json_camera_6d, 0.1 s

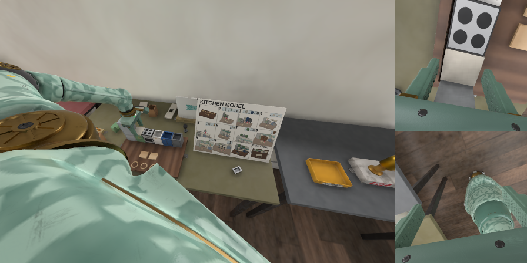R 507 331 198, 0 64 77, -31 73 -61, 110. L -330 -14 728, 0 63 78, -16 77 -62, 60. Base. Head 39 50. Camera 667, 0 -64 -77
{"right": {"position": [0.507, 0.331, 0.198], "rotation": [0.950, 0.240, -0.199, -0.311, 0.731, -0.607], "gripper": 0.110}, "left": {"position": [-0.330, -0.014, 0.728], "rotation": [0.987, 0.128, -0.097, -0.161, 0.769, -0.619], "gripper": 0.060}, "base": [0.000, 0.000, 0.000], "head": [0.687, 0.879]}

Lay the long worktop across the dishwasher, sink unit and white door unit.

{"right": {"position": [0.507, 0.332, 0.198], "rotation": [0.950, 0.240, -0.199, -0.311, 0.732, -0.606], "gripper": 0.110}, "left": {"position": [-0.329, -0.026, 0.712], "rotation": [0.987, 0.128, -0.097, -0.161, 0.769, -0.619], "gripper": 0.060}, "base": [0.000, 0.000, 0.000], "head": [0.687, 0.878]}
